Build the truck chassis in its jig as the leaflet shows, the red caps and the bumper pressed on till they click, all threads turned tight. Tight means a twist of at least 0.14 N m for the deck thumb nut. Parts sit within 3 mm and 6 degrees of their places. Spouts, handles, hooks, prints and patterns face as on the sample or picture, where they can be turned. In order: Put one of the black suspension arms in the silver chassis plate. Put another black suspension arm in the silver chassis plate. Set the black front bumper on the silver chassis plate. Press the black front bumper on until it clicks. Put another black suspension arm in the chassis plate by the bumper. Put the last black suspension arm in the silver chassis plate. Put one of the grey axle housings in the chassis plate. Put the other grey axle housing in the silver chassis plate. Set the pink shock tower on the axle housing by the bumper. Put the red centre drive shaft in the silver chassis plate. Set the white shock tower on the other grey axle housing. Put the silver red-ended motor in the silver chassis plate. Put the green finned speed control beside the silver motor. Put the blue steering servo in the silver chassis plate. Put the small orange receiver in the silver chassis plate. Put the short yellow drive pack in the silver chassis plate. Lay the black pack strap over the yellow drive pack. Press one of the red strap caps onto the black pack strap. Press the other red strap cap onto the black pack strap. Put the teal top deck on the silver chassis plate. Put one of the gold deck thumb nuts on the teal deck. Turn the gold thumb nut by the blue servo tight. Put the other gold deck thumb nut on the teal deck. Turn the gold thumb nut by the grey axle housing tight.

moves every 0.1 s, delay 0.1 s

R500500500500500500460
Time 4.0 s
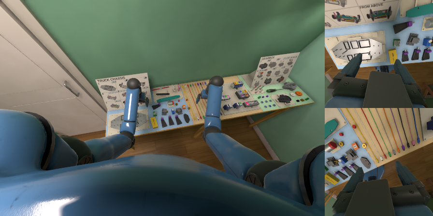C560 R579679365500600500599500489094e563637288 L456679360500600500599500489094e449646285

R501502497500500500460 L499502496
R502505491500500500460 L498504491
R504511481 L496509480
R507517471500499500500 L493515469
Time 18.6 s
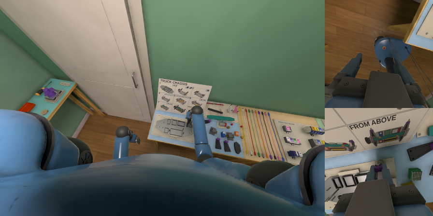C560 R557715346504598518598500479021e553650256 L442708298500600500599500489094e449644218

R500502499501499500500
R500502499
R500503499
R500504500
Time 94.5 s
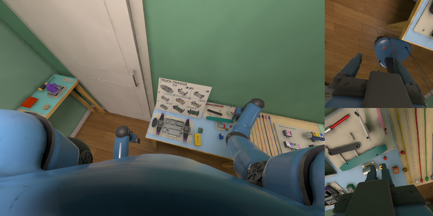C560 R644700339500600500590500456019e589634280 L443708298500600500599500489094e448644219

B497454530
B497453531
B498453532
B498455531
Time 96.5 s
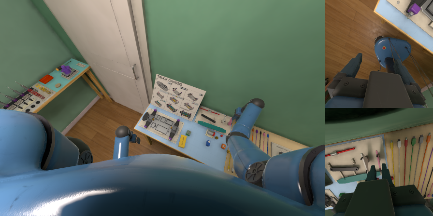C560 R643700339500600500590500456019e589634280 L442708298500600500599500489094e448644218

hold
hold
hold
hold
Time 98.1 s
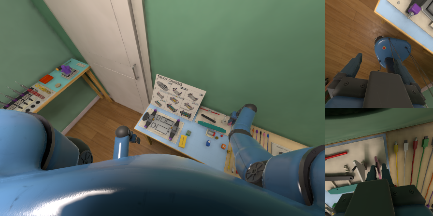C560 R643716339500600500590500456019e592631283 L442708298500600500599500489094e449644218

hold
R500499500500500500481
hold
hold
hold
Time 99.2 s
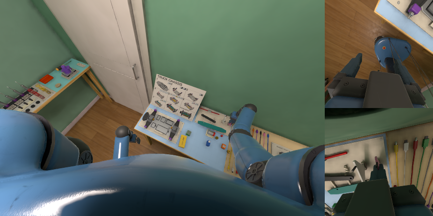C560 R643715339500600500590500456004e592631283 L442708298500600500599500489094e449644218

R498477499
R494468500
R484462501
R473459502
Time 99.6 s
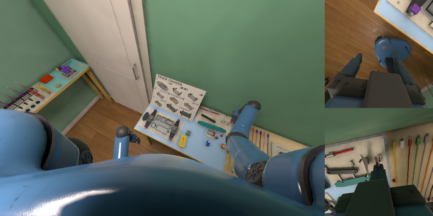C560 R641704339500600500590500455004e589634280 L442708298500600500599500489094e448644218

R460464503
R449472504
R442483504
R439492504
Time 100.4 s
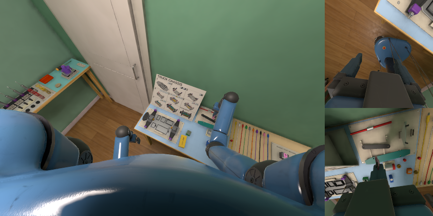C560 R595688343500600500590500456004e566645271 L442708298500600500599500489094e449644218

R437501504
R438500504
R439500505
R438500505
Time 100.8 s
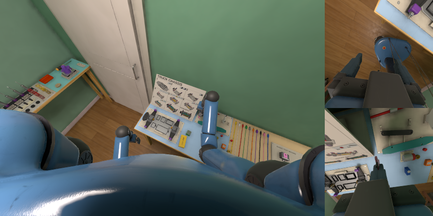C560 R568688345500600500590500456004e557647267 L442708298500600500599500489094e449644218

R438500505
R438500505
R438501505
R438500505
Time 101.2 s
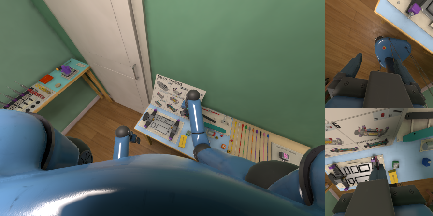C560 R540688347500600500590500456004e550647269 L442708298500600500599500489094e449644218

R437500505500499500500
R437500505
R438500505
R439500505
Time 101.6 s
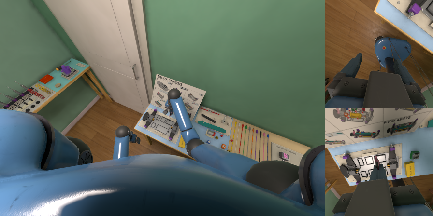C560 R513688349501600500590499456004e541644274 L442708298500600500599500489094e449644218

R439501505
R439504505
R442511505
R448520504
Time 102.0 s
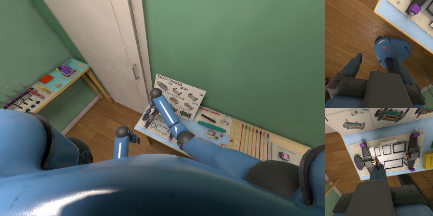C560 R486690351501600500590499456004e529638282 L442708298500600500599500489094e449644218

R460528503
R472530502
R485523501
R495513501
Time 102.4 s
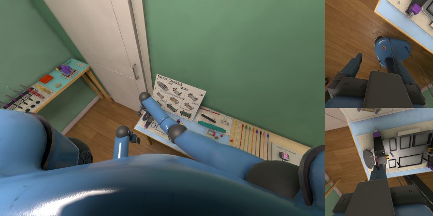C560 R470702352501600500590499456004e518629289 L442708298500600500599500489094e449644218

R499506501
R500503500
R500501500
hold
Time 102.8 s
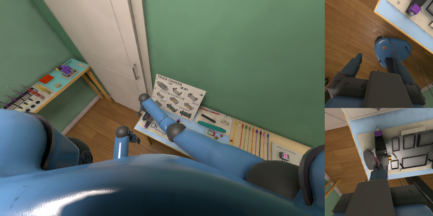C560 R469705352500600500590500456004e516628290 L442708298500600500599500489094e448644218

hold
R500500500
hold
hold
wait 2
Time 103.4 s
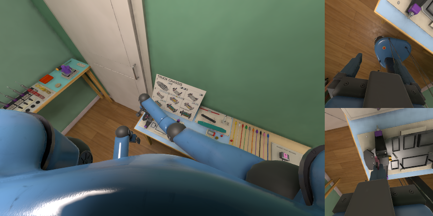C560 R469705352500600500590500456004e516627290 L442708298500600500599500489094e449644218

R500500500
R500502500
R500503500
R500504500500500501500
R500504500
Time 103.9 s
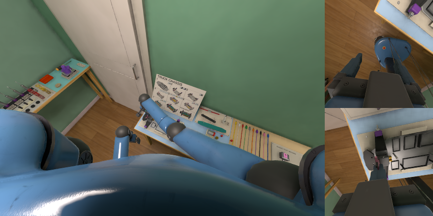C560 R469706352500600500590500456004e516627290 L442708298500600500599500489094e449644218

R501505500
R500505500
R500505500
R500504500
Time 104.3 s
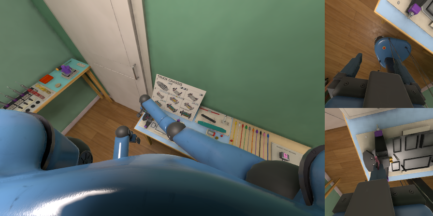C560 R469708352499600500590500456004e515627291 L442708298500600500599500489094e449644218

R500505499
R500505500
R500505500
R500503500
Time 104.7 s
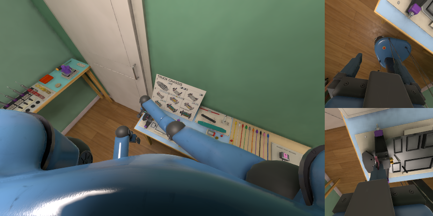C560 R469710352500600500590500456004e515626292 L442708298500600500599500489094e449644218

R500501500
hold
hold
R500500500500500500510
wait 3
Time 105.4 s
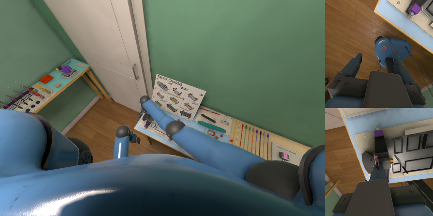C560 R469711352500600500590500456004e514625292 L442708298500600500599500489094e449644218

hold
hold
hold
hold
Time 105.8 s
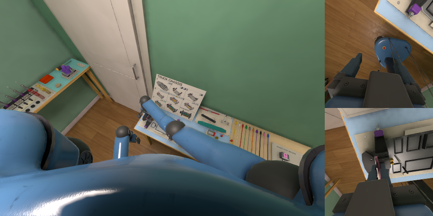C560 R469711352500600500590500456014e514625292 L442708298500600500599500489094e449644218

R500495500
R500489500
R500480499
R501473499
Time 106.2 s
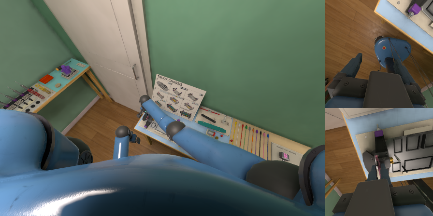C560 R469708352499600500590500456014e515626291 L442708298500600500599500489094e449644218

R506475500500498499500
R514482501500496499508
R525490501499493499500
R536496500499489499500
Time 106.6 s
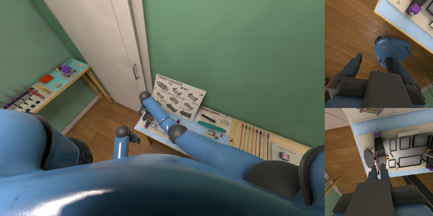C560 R472698353500600500591500459014e519630288 L442708298500600500599500489094e449644218

R547499498499485498500
R556500495499483497500
R559501492500482497500
R560501489500481497500
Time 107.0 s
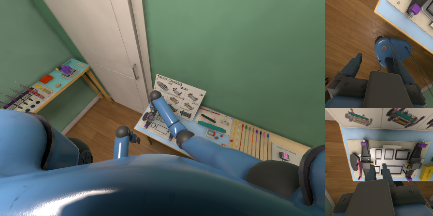C560 R492697351503600499598497480022e530638282 L442708297500600500599500489094e449644218

R560500488500481497500
R559500487500481497500
R559500488500481497500
R560500489500481497500
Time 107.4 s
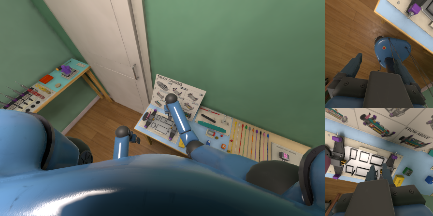C560 R518697346506600501599494509022e542646271 L442708298500600500599500489094e449644218

R560500490500481497500
R560501492501481497500
R560501495501481497500
R560500499501481497500
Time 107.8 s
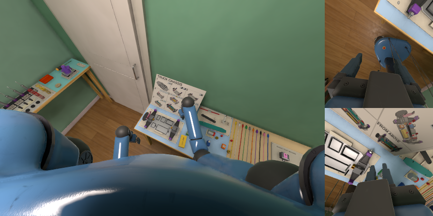C560 R545697342509600504592490537022e550649261 L442708298500600500599500489094e449644218

R560500505501481497500
R560500511502482497500
R558500518502482497500
R556501525502481498500
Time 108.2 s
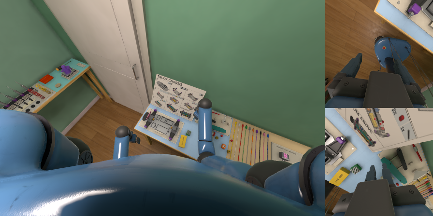C560 R572697343511599509577486562022e555650259 L442708298500600500599500489094e449644218

R553503532502481498500
R549507537502481498500
R542517539502482498500
R535526537503485498500
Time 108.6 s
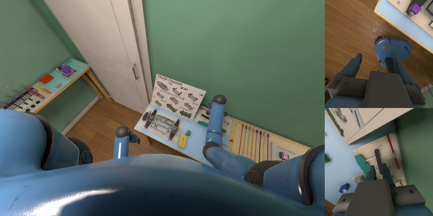C560 R595699356509599514556483581022e564645272 L442708298500600500599500489094e449644218

R525531530503489499500
R516531522502492499500
R508523513501495499500
R502512506
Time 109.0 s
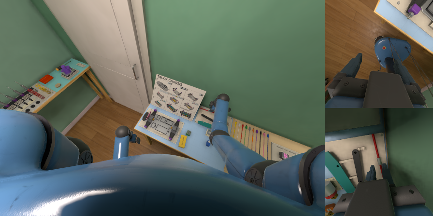C560 R607712368508598518540480590022e572637286 L442708297500600500599500489094e448644218

R500505502
R499502501
hold
R500501500
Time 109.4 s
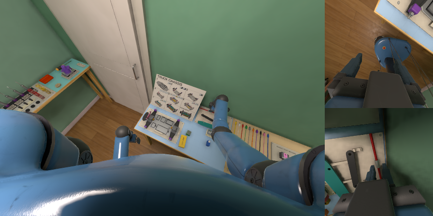C560 R608716370508598519538480590022e573635288 L442708298500600500599500489094e449644218

hold
R500500500
hold
hold
R500503500
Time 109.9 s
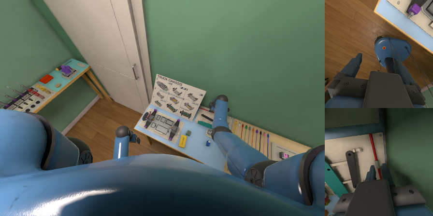C560 R608716370508598519538480590022e573635288 L442708298500600500599500489094e449644218

R501507500
R501512500
R500515501
R500513501
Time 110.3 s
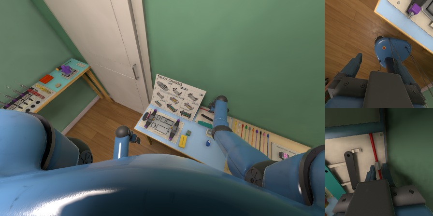C560 R608719370508598519538480590022e574634290 L442708298500600500599500489094e449644218

R500508500
R500503500
hold
hold
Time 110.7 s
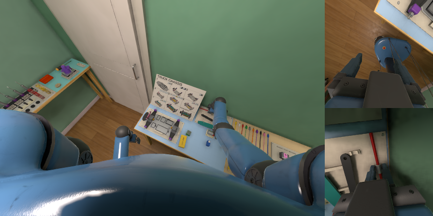C560 R608723370508598519538480590022e575632292 L442708298500600500599500489094e449644218

R500500499500499500478
hold
hold
hold
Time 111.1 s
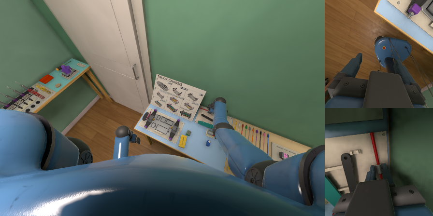C560 R608724370508598519537480590021e575632292 L442708298500600500599500489094e449644218

hold
hold
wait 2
R500495501
R500488500
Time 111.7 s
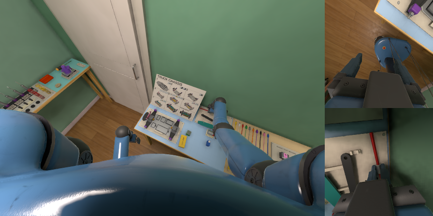C560 R608723370508598519537480591013e575632292 L442708298500600500599500489094e449644218

R499479498
R498470496
R495463488
R491460479499501501500
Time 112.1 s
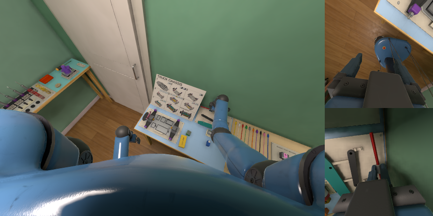C560 R608712369508598519537479590013e573636287 L442708298500600500599500489094e448644218

R484462468498501501500
R477468460497501501500
R468479456497501501500
R460488457497500501500
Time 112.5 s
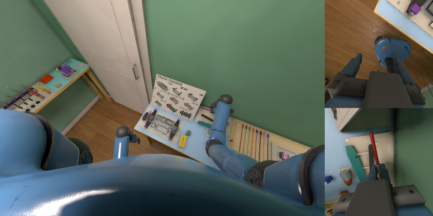C560 R600697354507598517539482590013e566645272 L442708298500600500599500489094e448644218

R454495462497500502500
R449500470497501502500
R444502478497501502500
R442501486497501502500
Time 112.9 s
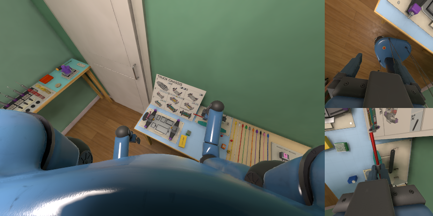C560 R578695339506599513540486591013e557650256 L442708298500600500599500489094e449644218

R441501494497501502500
R439501499496500502500
R439501504497500502500
R440501506497501502500
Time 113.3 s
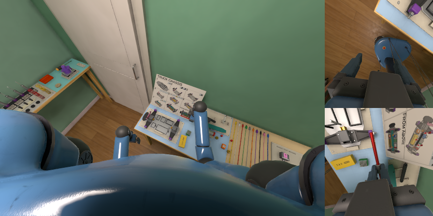C560 R552695336504600508541491591013e553651252 L442708298500600500599500489094e449644218

R439501507497501502500
R439500508498501502500
R439500506497501502500
R440501503
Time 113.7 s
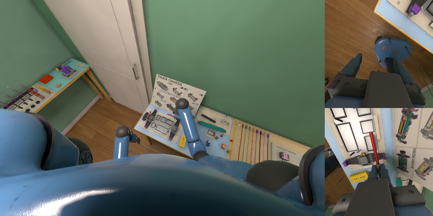C560 R526695339502600504543495590013e548649260 L442708298500600500599500489094e449644218

R445505500498500501500
R452511497498500502500
R464521496498501502500
R475530495
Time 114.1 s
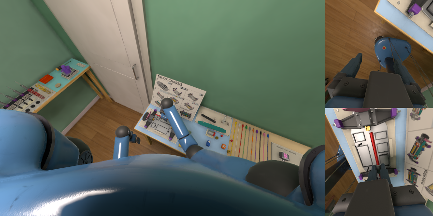C560 R503699339501600501543499590013e540647267 L442708298500600500599500489094e449644218

R486534497
R495532499
R499522500
R500512500
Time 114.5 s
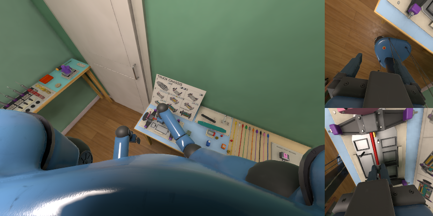C560 R498713338500600500544500590013e537646268 L442708298500600500599500489094e449644218

R500505500
R500502499
R500501499
hold
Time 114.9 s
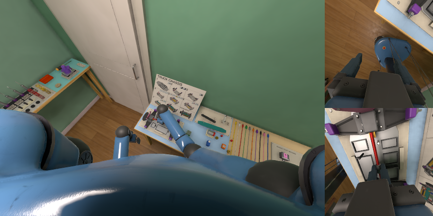C560 R498715338500600500544500590013e537646269 L442708298500600500599500489094e449644218

R500500500
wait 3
R500501500
R500502500
R500503500
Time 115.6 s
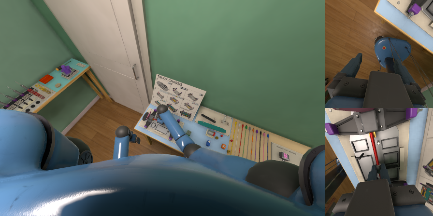C560 R498715338500600500544500590013e537646269 L442708298500600500599500489094e449644218

R500504500
R500504500
R500504500
R500504500
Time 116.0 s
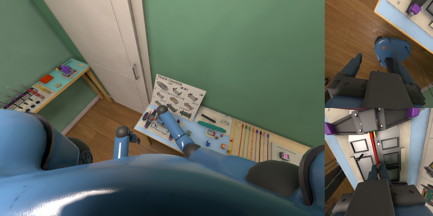C560 R498717338500600500544500590013e537646269 L442708298500600500599500489094e449644218

R500504500
hold
hold
R500501500499500500510
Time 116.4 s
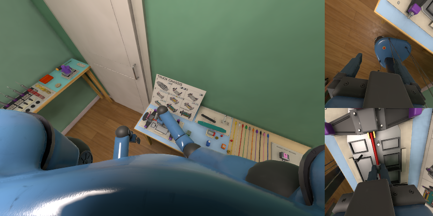C560 R498719338500600500544500590013e537645269 L442708298500600500599500489094e449644218

hold
hold
hold
R500499500
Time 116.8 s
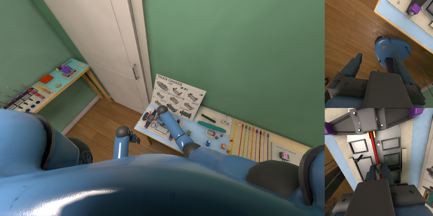C560 R498719338500600499544501590023e537645270 L442708298500600500599500489094e449644218

hold
hold
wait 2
R500494500
R501487500
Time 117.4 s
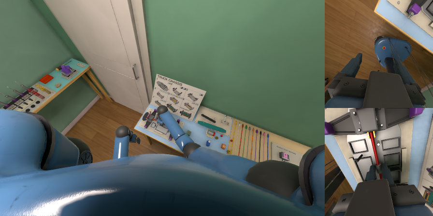C560 R498719338500600499544501590023e537645270 L442708298500600500599500489094e449644218

R505477500500502500500
R512469500500504500496
R524469501500508500500
R536474502500512500500
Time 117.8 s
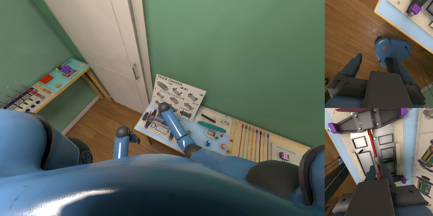C560 R502707338500600500548500588023e539646268 L442708298500600500599500489094e449644218

R549483502500516500500
R559492503500520500500
R563498503500521499500
R563500503500521499500
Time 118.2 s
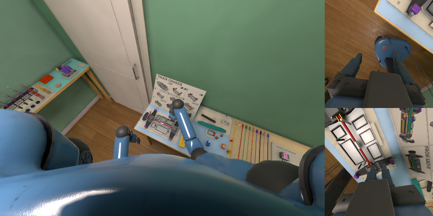C560 R525701339499600500569500572019e546648263 L442708298500600500599500489094e449644218

R563501504500522499500
R564501503499522499500
R564500503500521500500
R563500504500521500500
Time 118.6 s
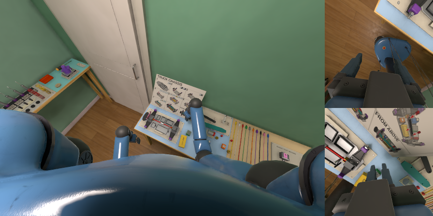C560 R553701340499600500589501546019e552649261 L442708298500600500599500489094e449644218

R564501504500522499500
R564500503500522499500
R564500504500522499500
R564500504500521499500
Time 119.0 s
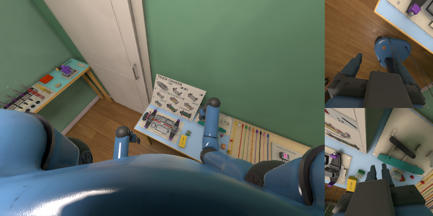C560 R581701342499600500599501514019e559648264 L442708298500600500599500489094e449644218

R564500504500521499500
R564500504500522499500
R563500504500521499500
R560500503500520499500
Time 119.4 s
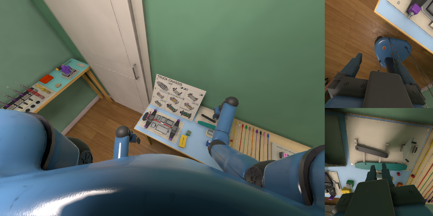C560 R609701343499600500598501481019e569644272 L442708298500600500599500489094e449644218

R551500503500517499500
R539500502500513499500
R524502501500508499500
R511504501500504500500
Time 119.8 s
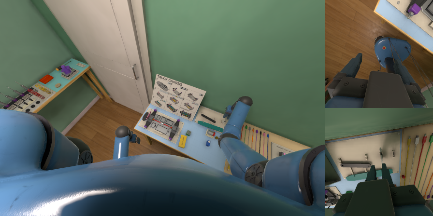C560 R629702344500600500591500458019e581638280 L442708298500600500599500489094e448644218

R504504501500502500500
R502502500
hold
R501500500
